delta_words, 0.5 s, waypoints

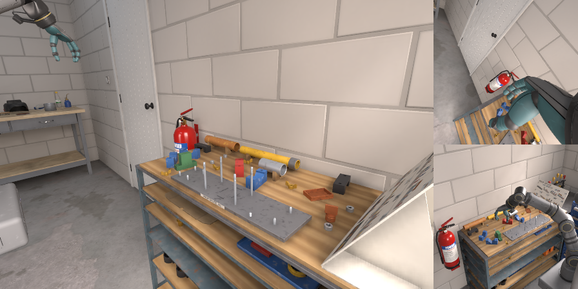R -562 -84 923, 1 100 -1, 41 0 91, 54, tips 13 7 105, 18 74 106, 3 72 105. Base. Camera 411, -1 28 96, 100 4 0

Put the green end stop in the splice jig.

R left 26 down 134 away 27 ccw 26 close 14t500503500i500494500m500496500
